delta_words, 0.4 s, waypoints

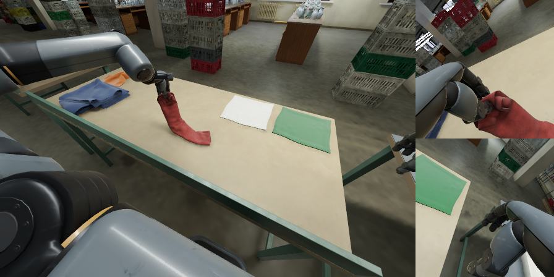R 528 314 210, 0 100 0, 69 0 72, 70, tips 17 4 123, 27 90 125, 6 90 124, -16 90 121. L -186 325 558, 0 98 18, -1 18 -98, 0, tips 17 -39 123, 24 -56 125, 6 -55 125, -13 -48 121. Base. Head 24 48. Camera 1314, 0 74 67, 100 0 0

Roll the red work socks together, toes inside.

R right 0 open 1t500500500i500501500m500500500r500500500 L left 10 down 8 away 9 ccw 2t505467483i498521491m500512494r500500500 B500500500 E500500
